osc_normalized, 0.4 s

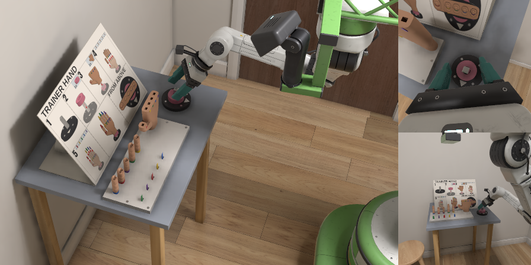R 807 -176 64, 59 24 -77, 38 -92 1, 66. Base. Camera 461 1322 1641, 11 -64 -76, -98 -20 3

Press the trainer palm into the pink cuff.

[0.026, 0.091, 0.417, -0.067, 0.069, 0.418, 0.03, 0.000, 0.000, 0.000]
